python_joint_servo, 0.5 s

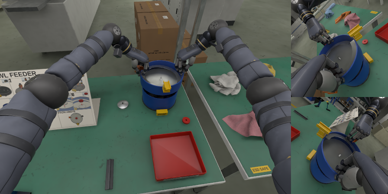R joints 74 31 -49 48 93 -94 -73, 651 -255 1024, -1 0 -100, 8 100 0, 0, tips 15 42 124, 24 53 126, 6 52 125, -10 42 56, -22 42 51. L joints 82 2 -67 39 97 -75 -57, 657 -44 1024, 1 0 -100, -2 100 0, 0, tips 16 -41 124, 24 -53 126, 6 -52 125, -10 -43 56, -22 -42 51. Torso joints 730. Base. Head -6 48. Camera 132 -10 1439, 66 -7 -74, -11 -99 0
right.servo_j([1.289, 0.544, -0.856, 0.829, 1.630, -1.632, -1.268])
right.gripper.move(0.000)
right.move_thumb(0.015, 0.042, 0.124)
right.move_index(0.024, 0.053, 0.126)
right.move_middle(0.006, 0.052, 0.125)
right.move_ring(-0.010, 0.042, 0.056)
right.move_little(-0.022, 0.042, 0.051)
left.servo_j([1.425, 0.031, -1.170, 0.672, 1.697, -1.318, -0.998])
left.gripper.move(0.000)
left.move_thumb(0.016, -0.041, 0.124)
left.move_index(0.024, -0.053, 0.126)
left.move_middle(0.006, -0.052, 0.125)
left.move_ring(-0.010, -0.043, 0.056)
left.move_little(-0.022, -0.042, 0.051)
torso.move(0.730)
base.move(0.000, 0.000, 0.000)
head.move(-0.112, 0.836)

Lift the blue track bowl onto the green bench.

right.servo_j([1.294, 0.592, -0.860, 1.128, 1.670, -1.638, -1.009])
right.move_thumb(0.024, 0.090, 0.085)
right.move_index(0.016, 0.025, 0.109)
right.move_middle(0.004, 0.026, 0.107)
right.move_ring(-0.010, 0.044, 0.055)
left.servo_j([1.450, 0.276, -1.186, 1.066, 1.746, -1.351, -0.804])
left.move_thumb(0.025, -0.090, 0.086)
left.move_index(0.016, -0.023, 0.108)
left.move_middle(0.003, -0.027, 0.106)
left.move_ring(-0.010, -0.044, 0.056)
left.move_little(-0.021, -0.041, 0.052)
head.move(-0.113, 0.838)
